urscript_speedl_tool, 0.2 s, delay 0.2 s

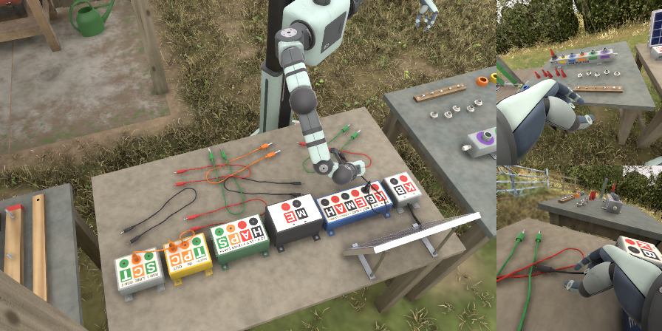R 387 1196 860, -11 79 61, 98 0 18, 14, tips 13 21 104, 13 58 105, 5 37 62, -9 34 55. L 747 987 1446, -31 84 -44, -82 0 57, 14, tips 13 -20 104, 13 -58 105, 6 -37 62, -9 -34 55. Base. Camera 1238, 0 81 58, 100 0 0

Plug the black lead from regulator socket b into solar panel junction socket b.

speedl(in_tool([0.076, 0.005, 0.073, 0.31, 0.01, -0.40]), a=5) # right
rq_move(210) # right
set_thumb([0.000, 0.000, 0.000]) # right
set_index([0.000, 0.000, 0.000]) # right
set_middle([0.000, 0.000, 0.000]) # right
set_ring([0.000, 0.000, 0.000]) # right
speedl(in_tool([0.002, 0.000, 0.001, 0.00, 0.00, 0.00]), a=5) # left
rq_move(211) # left
set_thumb([0.000, 0.000, 0.000]) # left
set_index([0.000, 0.000, 0.000]) # left
set_middle([0.000, 0.000, 0.000]) # left
set_ring([0.000, 0.000, 0.000]) # left
set_base([0.000, 0.000, 0.00])
